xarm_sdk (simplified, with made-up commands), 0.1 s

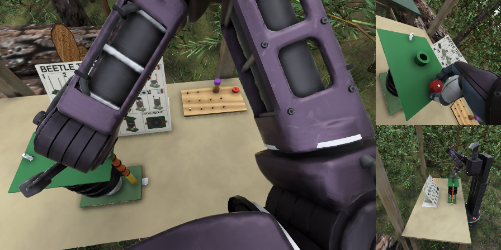R 336 84 288, 0 0 -100, 97 26 0, 22, tips 10 21 104, 19 56 105, 5 56 105, -8 36 47, -19 35 43. Base. Camera 115 -28 630, 51 -20 -84, -37 -93 0
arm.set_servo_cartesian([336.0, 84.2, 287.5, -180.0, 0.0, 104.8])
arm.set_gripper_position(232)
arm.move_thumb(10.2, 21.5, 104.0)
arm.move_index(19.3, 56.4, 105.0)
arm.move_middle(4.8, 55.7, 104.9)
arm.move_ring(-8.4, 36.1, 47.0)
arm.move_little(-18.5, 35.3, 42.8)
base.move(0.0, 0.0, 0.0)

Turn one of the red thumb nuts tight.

arm.set_servo_cartesian([335.9, 84.6, 287.5, -180.2, 0.1, 102.2])
arm.set_gripper_position(73)
arm.move_thumb(19.0, 52.6, 91.0)
arm.move_index(17.2, 40.2, 100.0)
arm.move_middle(4.8, 42.7, 99.8)
arm.move_ring(-8.6, 35.5, 46.8)
arm.move_little(-18.0, 34.7, 43.2)
base.move(0.1, 0.1, 0.0)
